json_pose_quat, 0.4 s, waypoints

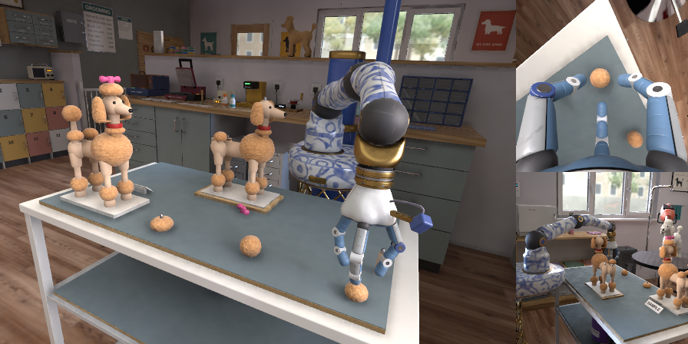R 684 246 73, 10 3 -99, 46 -89 2, 53, tips 0 -34 146, 30 17 146, -29 17 147. Base. Camera 1176 278 385, -85 -42 -31, -45 89 5
{"arm": {"position": [0.684, 0.246, 0.073], "rotation": [0.001, -0.970, -0.239, -0.054], "gripper": 0.053, "thumb": [0.000, -0.034, 0.146], "index": [0.030, 0.017, 0.146], "middle": [-0.029, 0.017, 0.147]}, "base": [0.000, 0.000, 0.000]}

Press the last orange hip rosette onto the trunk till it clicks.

{"arm": {"position": [0.684, 0.246, 0.061], "rotation": [0.000, -0.970, -0.240, -0.051], "middle": [-0.030, 0.017, 0.146]}, "base": [0.000, 0.000, 0.001]}
